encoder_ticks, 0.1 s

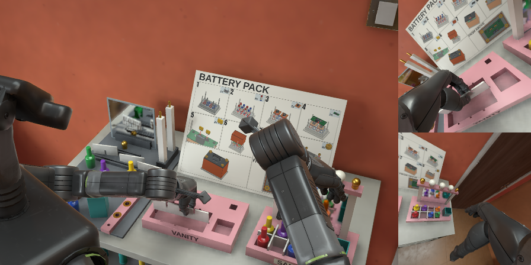R joints 105 63 -73 117 -108 98 -116, 459 -292 343, -1 0 -100, 96 -26 0, 96, tips 15 -12 123, 21 106 124, 4 106 125, -13 107 122, -28 104 102. L joints 48 17 -62 105 6 -106 79, 486 62 63, 7 3 -100, -92 -38 -7, 0, tips 15 -40 124, 23 -54 125, 6 -54 125, -10 -42 56, -22 -42 51. Torso joints 267. Camera -201 -626 1039, 59 55 -59, 68 -73 -1
3245,2762,1213,3377,824,3160,731,96,15,-12,123,21,106,124,4,106,125,-13,107,122,-28,104,102,2598,2237,1342,3246,2117,840,2946,0,15,-40,124,23,-54,125,6,-54,125,-10,-42,56,-22,-42,51,267

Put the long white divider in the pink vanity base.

3245,2761,1213,3377,824,3160,731,96,15,-12,123,21,106,124,4,106,125,-13,107,122,-28,104,102,2599,2231,1335,3234,2114,839,2943,0,16,-52,120,23,-48,123,6,-49,122,-10,-42,57,-22,-42,51,267
